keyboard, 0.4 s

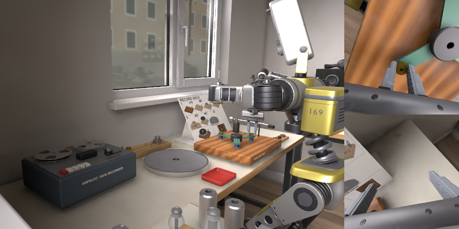R 504 220 1683, -24 83 51, 90 0 43, 110. L 438 357 1349, 0 100 0, -91 0 43, 22. Base. Camera 1172, 0 19 98, 100 -1 0

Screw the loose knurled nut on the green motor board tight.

L> e1 x8
